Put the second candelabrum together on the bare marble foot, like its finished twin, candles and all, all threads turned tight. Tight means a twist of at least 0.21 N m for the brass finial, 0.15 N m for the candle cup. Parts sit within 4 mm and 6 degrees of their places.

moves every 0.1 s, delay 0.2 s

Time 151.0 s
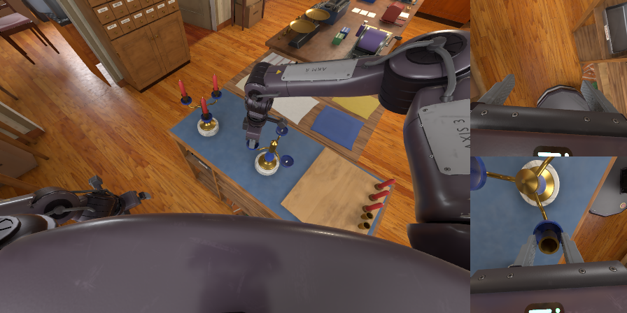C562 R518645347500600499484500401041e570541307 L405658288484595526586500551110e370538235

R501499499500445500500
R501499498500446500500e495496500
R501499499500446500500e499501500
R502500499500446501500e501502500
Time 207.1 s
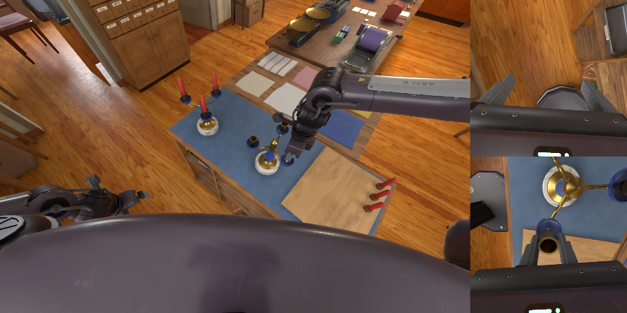C562 R550637328500600500548500588029e606540289 L404656288484595526586501551110e370536235

hold
hold
R503499498
hold
hold
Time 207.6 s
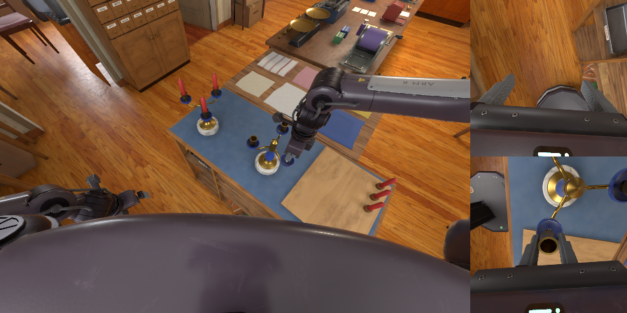C562 R550637328500600500548500588029e606540289 L404656288484595526586500551110e370536235

hold
R500500499
R501502499
R501504499
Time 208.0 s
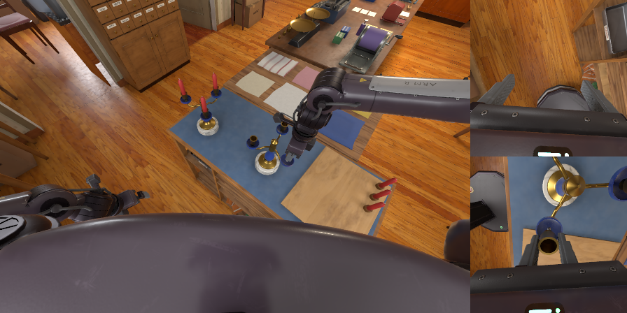C562 R550637328500600500548500588029e606540289 L404656288484595526586500551110e370536235

R501505499
R501505500
R501505500
R501505499
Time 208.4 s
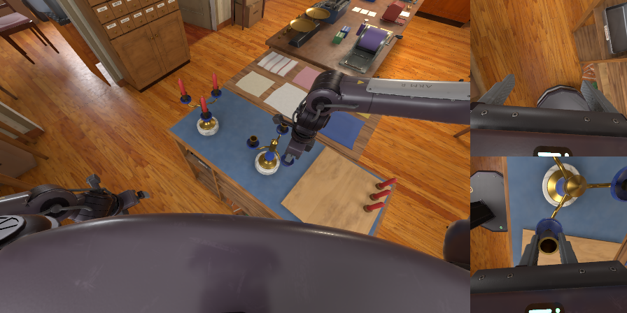C562 R550639328500600500548500588029e606541289 L404656288484595526586500551110e370536235

R501504499
R501504499
R501505499
R501505498
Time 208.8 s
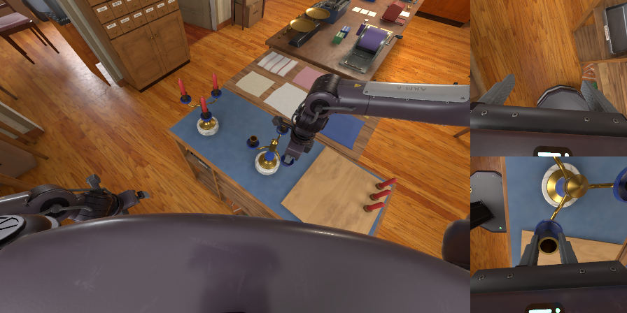C562 R550642328500600500548500588029e606542290 L404656288484595526586500551110e370536235

hold
hold
R501501499500523500500
R501501499500546500500
